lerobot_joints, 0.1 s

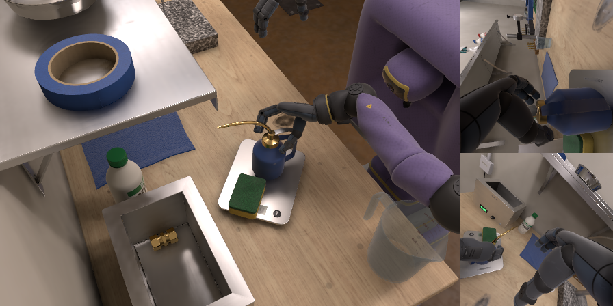R joints 121 47 -79 124 86 -97 76, 419 -177 339, 0 0 -100, 100 0 0, 83, tips 17 -11 104, 26 92 107, 7 92 107. L joints 87 12 -98 112 12 -72 36, 490 -65 129, 74 15 -65, -36 91 -19, 56, tips 17 -4 106, 26 -76 107, 7 -76 107. Torso joints 372. Camera 829 432 824, -26 -56 -78, -90 44 -1
{"right_j1.pos": 120.9, "right_j2.pos": 47.0, "right_j3.pos": -78.8, "right_j4.pos": 124.0, "right_j5.pos": 85.6, "right_j6.pos": -96.8, "right_j7.pos": 76.0, "right_grip.pos": 100, "right_thumb_x.pos": 16.7, "right_thumb_y.pos": -10.8, "right_thumb_z.pos": 104.2, "right_index_x.pos": 26.3, "right_index_y.pos": 91.7, "right_index_z.pos": 106.6, "right_middle_x.pos": 7.2, "right_middle_y.pos": 91.7, "right_middle_z.pos": 106.6, "left_j1.pos": 86.6, "left_j2.pos": 11.8, "left_j3.pos": -98.4, "left_j4.pos": 112.0, "left_j5.pos": 12.0, "left_j6.pos": -72.3, "left_j7.pos": 35.8, "left_grip.pos": 68, "left_thumb_x.pos": 16.7, "left_thumb_y.pos": -3.9, "left_thumb_z.pos": 105.5, "left_index_x.pos": 26.3, "left_index_y.pos": -75.6, "left_index_z.pos": 106.8, "left_middle_x.pos": 7.2, "left_middle_y.pos": -75.6, "left_middle_z.pos": 106.8, "t1.pos": 372.4}

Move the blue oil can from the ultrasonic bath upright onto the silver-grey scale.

{"right_j1.pos": 120.9, "right_j2.pos": 47.0, "right_j3.pos": -78.8, "right_j4.pos": 124.0, "right_j5.pos": 85.6, "right_j6.pos": -96.8, "right_j7.pos": 76.0, "right_grip.pos": 100, "right_thumb_x.pos": 16.7, "right_thumb_y.pos": -10.8, "right_thumb_z.pos": 104.2, "right_index_x.pos": 26.3, "right_index_y.pos": 91.7, "right_index_z.pos": 106.6, "right_middle_x.pos": 7.2, "right_middle_y.pos": 91.7, "right_middle_z.pos": 106.6, "left_j1.pos": 87.0, "left_j2.pos": 11.9, "left_j3.pos": -98.0, "left_j4.pos": 112.4, "left_j5.pos": 12.6, "left_j6.pos": -72.5, "left_j7.pos": 35.6, "left_grip.pos": 66, "left_thumb_x.pos": 16.5, "left_thumb_y.pos": -5.1, "left_thumb_z.pos": 105.5, "left_index_x.pos": 26.3, "left_index_y.pos": -74.7, "left_index_z.pos": 106.8, "left_middle_x.pos": 7.2, "left_middle_y.pos": -75.6, "left_middle_z.pos": 106.7, "t1.pos": 372.4}
